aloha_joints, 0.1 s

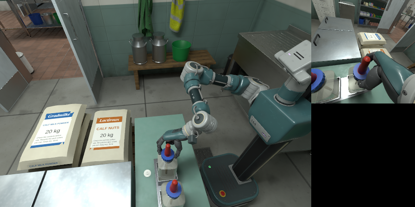R joints 106 21 -94 102 62 -90 127, 588 46 247, 25 31 -92, 78 -63 0, 51, tips 7 13 123, 25 79 125, 7 80 126, -10 43 56, -22 42 51. Torso joints 595. Camera 699 355 890, -14 -69 -71, -97 22 -2
[1.844, 0.371, -1.635, 1.779, 1.075, -1.573, 2.221, 0.54, 0.007, 0.013, 0.123, 0.025, 0.079, 0.125, 0.007, 0.080, 0.126, -0.010, 0.043, 0.056, -0.022, 0.042, 0.051, 0.595]

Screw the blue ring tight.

[1.844, 0.362, -1.637, 1.774, 1.073, -1.582, 2.236, 0.56, 0.008, 0.012, 0.123, 0.025, 0.082, 0.125, 0.007, 0.083, 0.126, -0.010, 0.043, 0.056, -0.021, 0.041, 0.051, 0.594]
